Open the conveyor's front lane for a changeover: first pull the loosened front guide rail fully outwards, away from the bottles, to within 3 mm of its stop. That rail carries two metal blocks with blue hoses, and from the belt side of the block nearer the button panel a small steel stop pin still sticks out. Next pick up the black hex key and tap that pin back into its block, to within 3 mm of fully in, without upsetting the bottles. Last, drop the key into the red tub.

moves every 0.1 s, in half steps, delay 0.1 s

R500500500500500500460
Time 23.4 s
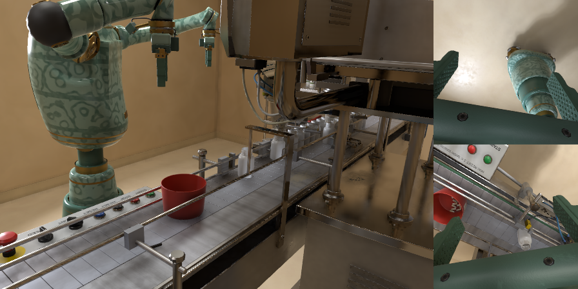C517 R459534489500600500491500600110e407498443 L486536677500600500510500400110e421499703

R504512495499494498460
R513528487496486498460
R523548480495478496500
R531564475494472494500
R534570471494468494460
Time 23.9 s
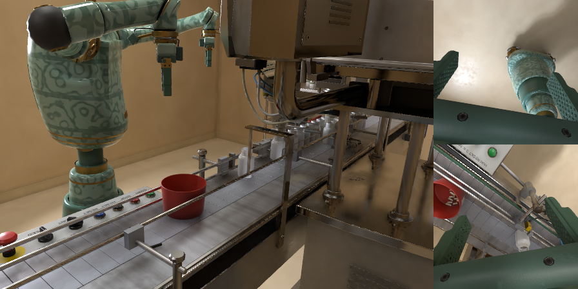C517 R464544485502600497476504597070e407501442 L487536677500600500510500400110e421499703

R535572470493466493470
R535572470493466493500
R535574470491464494500
R535574470491464494500
R535572470491466494500
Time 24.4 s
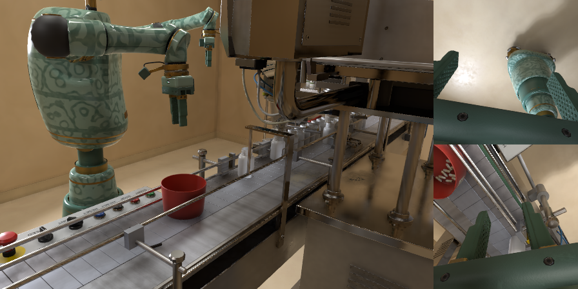C517 R473565477508599491446512583040e409504443 L487536677500600500510500400110e421499703

R535570470491468494500
R535570473490468495500
R530558476491472494500
R522542483494478494500
R512524490496488498500 L497498499
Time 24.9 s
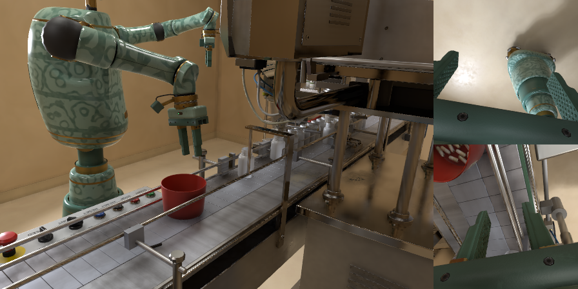C517 R482582470515598487426520565040e414505444 L487537677500600500510500400110e421499703

R504510495499494498500
hold
hold
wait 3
R498498501
hold
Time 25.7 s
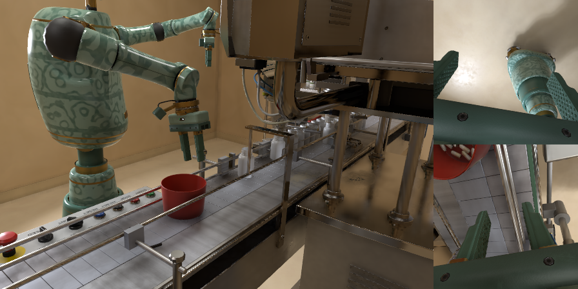C517 R482583469516598487425521563040e414505444 L486536677500600500510500400110e421499703

R500498500
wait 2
R499516498
R499534498
R499542498e508514505
R499542498e504520502
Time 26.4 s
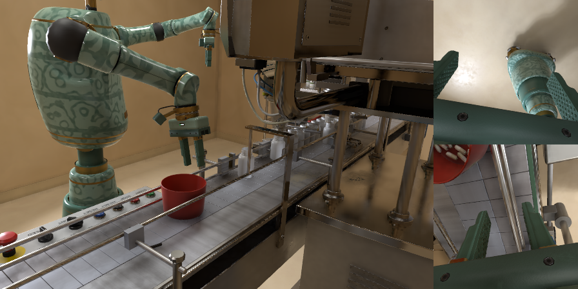C517 R482589469516598487425521563040e416507445 L486536677500600500510500400110e421499703

R498540497e507518503
R499534498e507514503
R498518501
hold
hold
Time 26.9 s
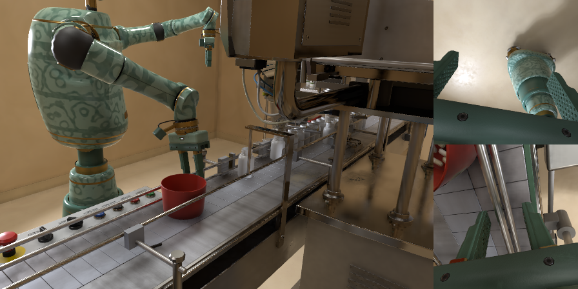C517 R482596469516598486425521563040e417510445 L486536677500600500510500400110e421499703

R499500498500500500460
hold
hold
hold
R497500502
R491500508
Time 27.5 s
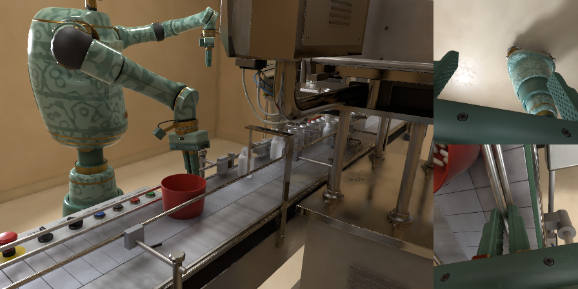C517 R482596468516598486425521563008e417510445 L486536677500600500510500400110e421499703

R483500514
R479500519
R480500517
R484500513
hold
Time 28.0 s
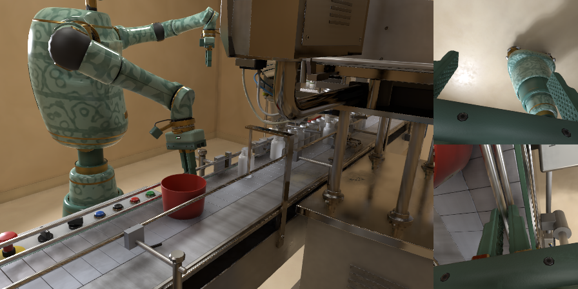C517 R480596470517597485425522563008e416510445 L487536677500600500510500400110e421499703

hold
R484500513504500502528
hold
hold
hold
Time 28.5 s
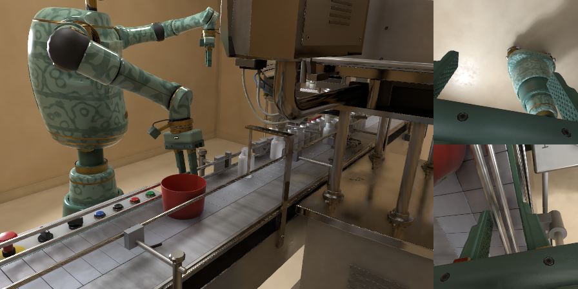C517 R478596472516598487425521563036e415510444 L486536677500600500510500400110e421499703

R503500498
R505492497
R505478497 L498500501
R500460500
R493444500498498501500
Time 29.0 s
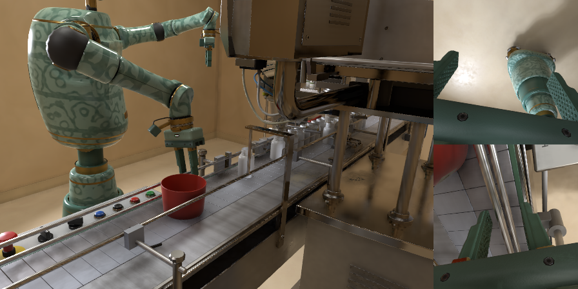C517 R479593471516598487425521563036e414509444 L486536677500600500510500400110e421499703

R485448484497488502500
R481456463496474505500
R475466440494460509500
R471474421492452510500
R470482410492450510500
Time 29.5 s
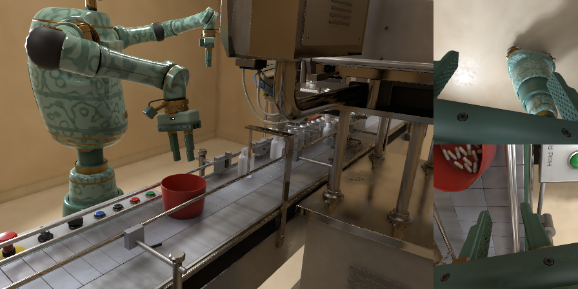C517 R474581462515598487412519543036e400511441 L486537677500600500510500400110e421499703

R471488407491454508500
R470496403491458508500
R468504399493460507500e458514501
R470508398494462506500e465516501
R471510400494462506500e475514502
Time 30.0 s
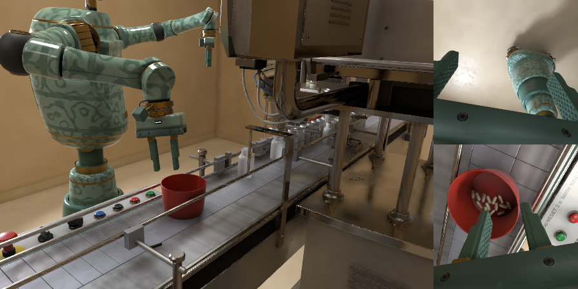C517 R466579435513598487401513502036e387514440 L486536677500600500510500400110e421499703

R471520407494458509500e487510501
R475530416492452510500e498508501
R478538426491450508500
R481542434491452508500
R485536448493458507500
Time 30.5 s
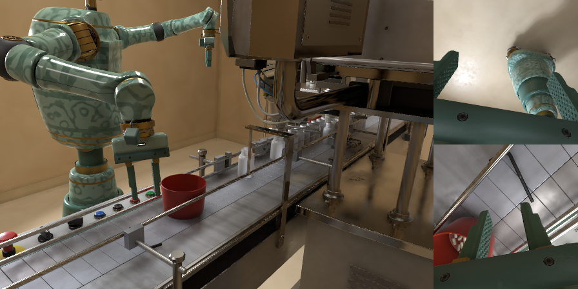C517 R459587412510599487408504460036e387516440 L486536677500600500510500400110e421499703

R492526465494470506500
R495514482497484502500
hold
hold
hold
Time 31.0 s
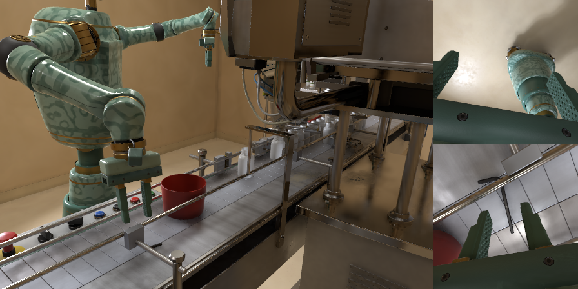C517 R457592405510599486418500443036e388515440 L486536677500600500510500400110e421499703

hold
hold
hold
R499500503
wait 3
R499522498500500500490
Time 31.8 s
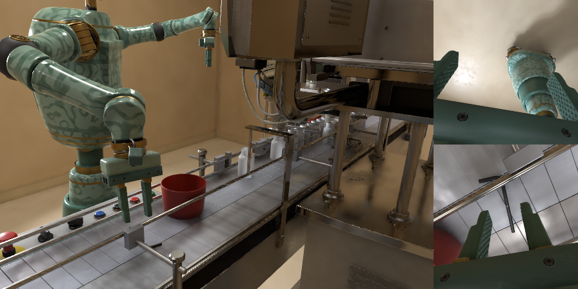C517 R457592406510598486417500444036e388515440 L486536677500600500510500400110e421499703

R500542500500502500500e525486498
R501544502e528484499
R500538500e526490500
R500528500
R499522498
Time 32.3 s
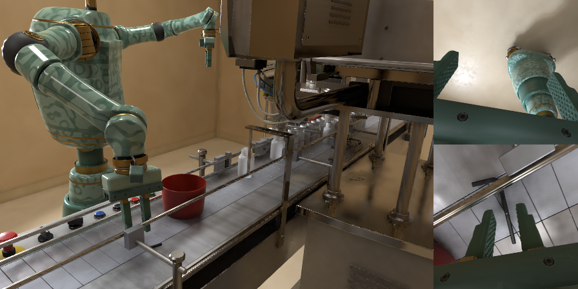C517 R457602406509599486417500444026e395513440 L486536677500600500510500400110e421499703

R500520500
R498518501
hold
R498516501 L502498496
hold
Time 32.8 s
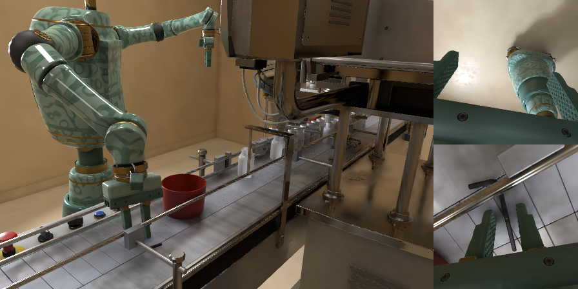C517 R457604406510598485417500444026e397513440 L486537677500600499510499400110e421499703

hold
R498516501501502502474
hold
hold
hold
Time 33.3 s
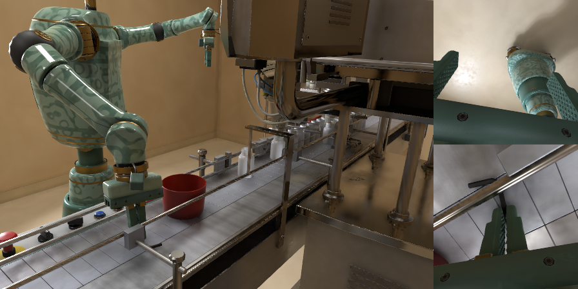C517 R457604406509598485416500445004e397513440 L486536678500600499510499400110e421499703

hold
hold
R495502503500498500500
R491488508
R483474518501492502500e462492496
R475464528501486502500e450488497
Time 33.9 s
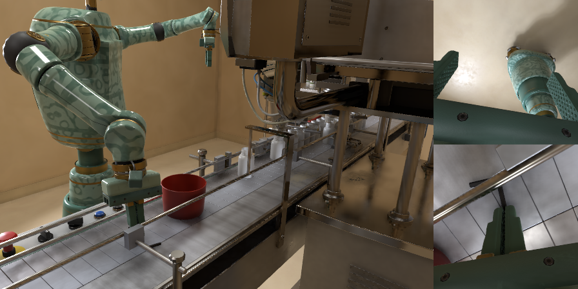C517 R455602408510598486418500443000e392512440 L487536677500600500510500400110e421499703

R479458526499488498500
R492470513499494498500
R499488503
hold
hold
